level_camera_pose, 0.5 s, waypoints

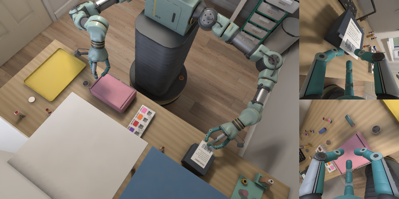R -199 859 485, -11 88 -46, 19 47 86, 30, tips 0 -23 147, 20 12 146, -20 11 147. L 373 960 164, -73 50 -47, -42 -87 -27, 31, tips 0 24 146, 21 -12 146, -21 -12 146. Base. Camera 1035, 7 92 38, 100 -7 0
R450715371489588454519547586030t500500500i500500500m500500500 L593740291427550453458413473031t500500500i500500500m500500500 B500500500

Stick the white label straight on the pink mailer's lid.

L591740289427550453458413473031
